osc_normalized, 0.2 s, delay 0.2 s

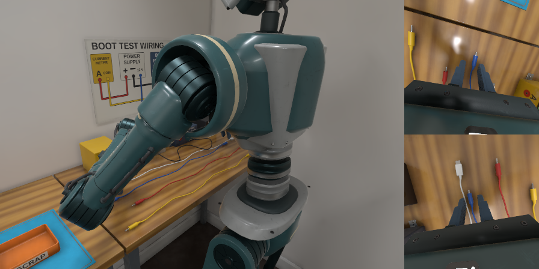R 406 -429 879, -1 -39 -92, -100 0 1, 26. L 394 207 879, 10 28 -96, 100 -2 10, 27. Base. Camera -241 535 1359, 59 -71 -39, -75 -66 4

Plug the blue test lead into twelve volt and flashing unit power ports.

[0.018, -0.005, -0.099, 0.000, 0.000, 0.000, 0.60, 0.045, 0.014, -0.091, 0.081, 0.058, 0.022, 0.59, 0.000, 0.000, 0.000]
